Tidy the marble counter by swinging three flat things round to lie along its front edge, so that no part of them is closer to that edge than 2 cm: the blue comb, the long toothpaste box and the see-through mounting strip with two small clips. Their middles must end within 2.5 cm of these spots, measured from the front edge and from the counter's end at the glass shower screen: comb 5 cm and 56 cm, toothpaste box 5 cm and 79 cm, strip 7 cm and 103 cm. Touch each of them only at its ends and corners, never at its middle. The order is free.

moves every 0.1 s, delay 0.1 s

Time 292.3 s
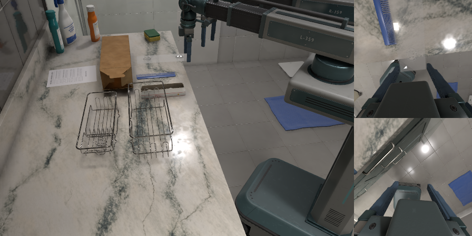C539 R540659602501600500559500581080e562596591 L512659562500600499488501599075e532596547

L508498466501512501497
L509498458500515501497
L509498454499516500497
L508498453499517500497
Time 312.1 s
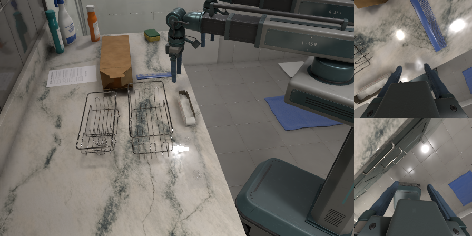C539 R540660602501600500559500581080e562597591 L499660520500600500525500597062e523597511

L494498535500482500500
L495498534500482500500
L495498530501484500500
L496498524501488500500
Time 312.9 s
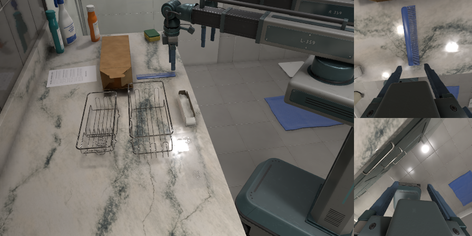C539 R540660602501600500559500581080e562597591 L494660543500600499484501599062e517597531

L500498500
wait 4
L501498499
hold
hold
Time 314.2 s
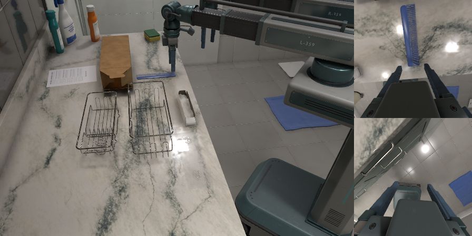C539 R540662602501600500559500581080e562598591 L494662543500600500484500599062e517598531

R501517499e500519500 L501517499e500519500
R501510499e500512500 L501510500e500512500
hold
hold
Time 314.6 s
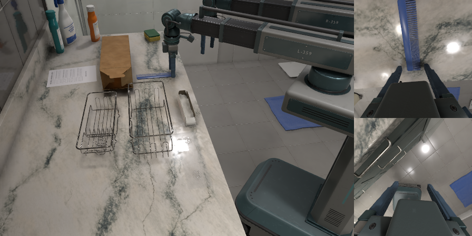C539 R540669602501600500559500581080e562606591 L494669543500600500484500599062e517606531

R501498500
hold
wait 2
R501500500 L501500499
R501501500 L501501499
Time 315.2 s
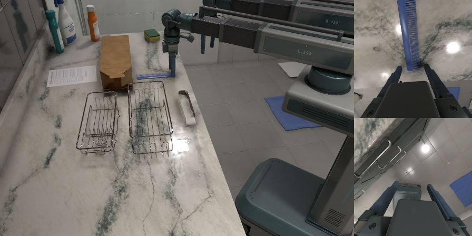C539 R540669602501600500559500581080e562606591 L494669543500600500484500599062e517606531

R500502500 L500501500
R500502499 L500502500
R501502499 L501502500
R501501500 L501501499
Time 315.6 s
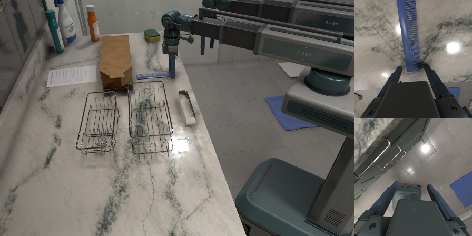C539 R540670602501600500559500581080e562607591 L494670543500600500484500599062e517607531

R501500500
hold
hold
L501498500500500500476
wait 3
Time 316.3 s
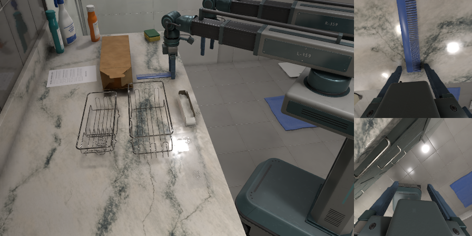C539 R540671602501600500559500581080e562608591 L494671543500600500484500599062e517608531

hold
hold
hold
hold
L501498500500500501497
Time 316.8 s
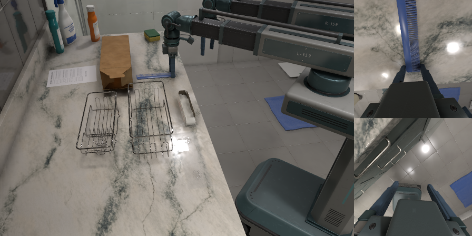C539 R540671602501600500559500581080e562608591 L494671543500600500484500599040e517608531

hold
hold
hold
L502498497500503500500
L504498495500507500500
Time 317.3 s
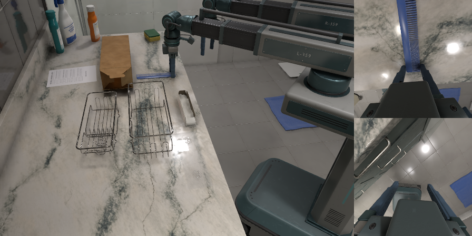C539 R540671602501600500559500581080e562608591 L494671543499600500484500599040e518608531

L506498492500512500500
L507498490500516500500
L507498488500517500500
L505498488500517500500
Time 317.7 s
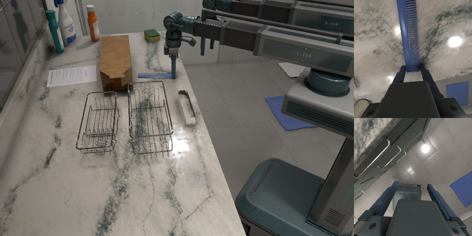C539 R540671602501600500559500581080e562608591 L496671540499600500502500600040e520608528

L504498488500517500500
L504498489500517500500
L504498489500517500500
L503498488500517500500
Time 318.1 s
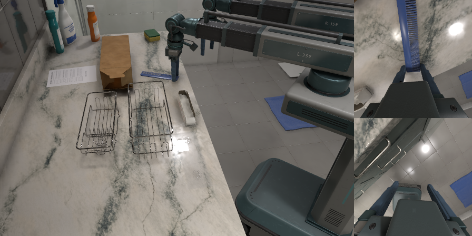C539 R540671602501600500559500581080e562608591 L498671535500600500528500596040e522608524

L503498488500517500500
L503498489500517500500
L503498489500517500500
L503498488500517500500
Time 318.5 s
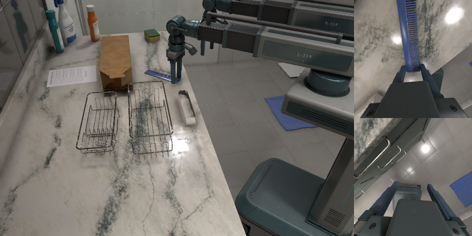C539 R540671602501600500559500581080e562608591 L499671529500600500555500584040e523608518

L503498488500517500500
L503498488500517500500
L503498489500517500500
L503498489500517500500
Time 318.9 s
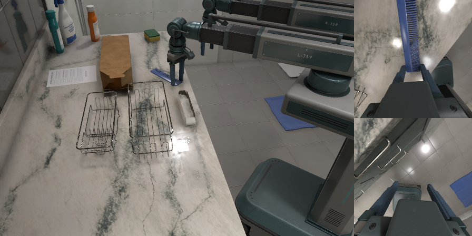C539 R540671602501600500559500581080e562608591 L500671524500600500573500569040e524608515

L503498488500517500500
L503498488500517500500
L504498488500518501500
L504498489500518501500
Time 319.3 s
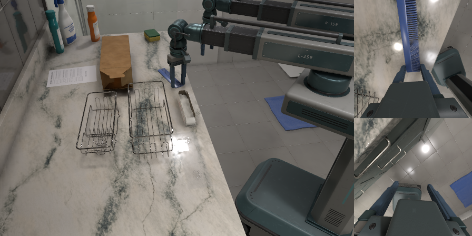C539 R540671602501600500559500581080e562608591 L501671519500600500588500547040e525608510

L503498488500517500500
L502499489500516500500
L502499493500511500500
L502498496500506500540
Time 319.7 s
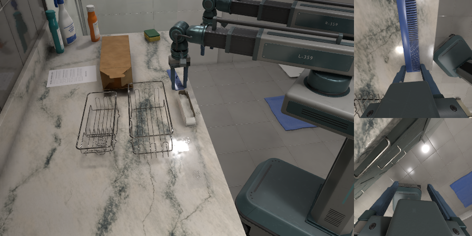C539 R540671602501600500559500581080e562608591 L502671515500600501597500522040e527608506

hold
L501498499
hold
hold
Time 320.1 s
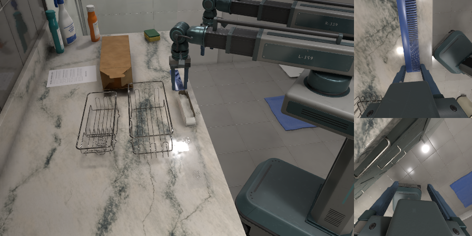C539 R540671602501600500559500581080e562608591 L503671514500600501599500517040e527608505

hold
hold
hold
hold
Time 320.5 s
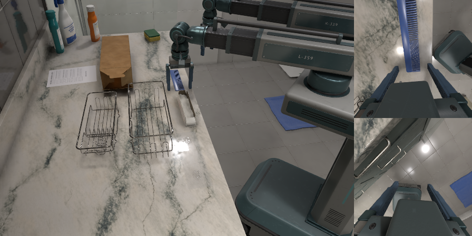C539 R540671602501600500559500581080e562608591 L503671513500600501599500517080e527608505

hold
R501496500 L501496500
R501491500e500492500 L501491500e500492500
R501483500e500485500 L501483499e500485500
R501476500e500480500 L501476499e500480500
R501471499e500478500 L501471500e500478501
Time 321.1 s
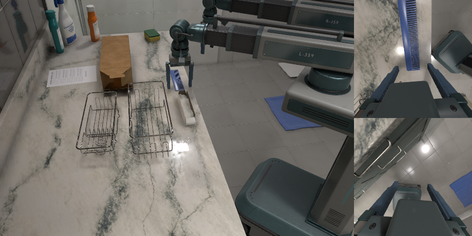C539 R540668602501600500559500581080e562605591 L503668513500600501599500517080e527605505

R501470499e500478500 L501470500e500478501
R501470500e500478500 L501470500e500478501
R501471500e500479500 L501471500e500479500
R501471500e500479500 L501470500e500479500
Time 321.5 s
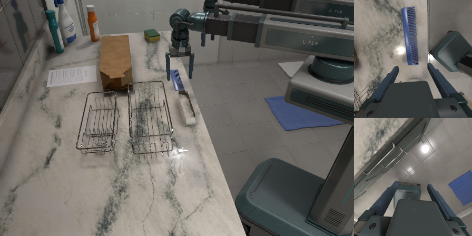C539 R540657602501600500559500581080e562594591 L503657513500600501599500517080e527594505

R501471500e500479500 L501471499e500479500
R501475500e500479500 L501475499e500479500
R501483500e500485500 L501483500e500485501
hold
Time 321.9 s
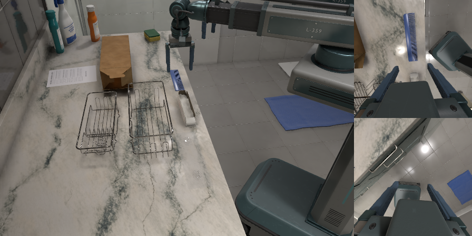C539 R540647602501600500559500581080e562585591 L503647513500600501599500517080e527585505

hold
hold
hold
hold
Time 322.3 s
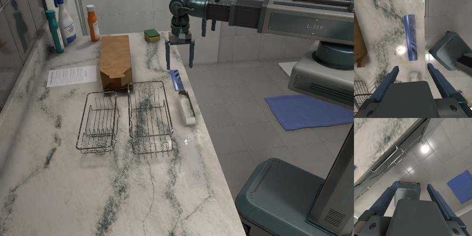C539 R540646602501600500559500581080e562583591 L503646514500600501599500517080e527583505

hold
hold
hold
hold
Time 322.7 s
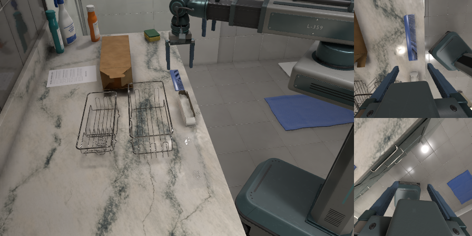C539 R540646602501600500559500581080e562583591 L503646514500600501599500517080e527583505

hold
hold
hold
hold
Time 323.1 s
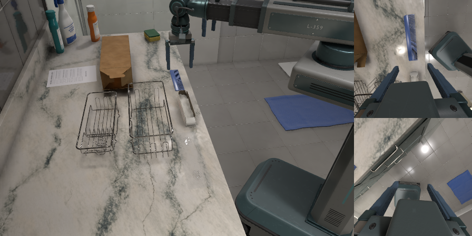C539 R540646602501600500559500581080e562583591 L503646514500600501599500517080e527583505

done
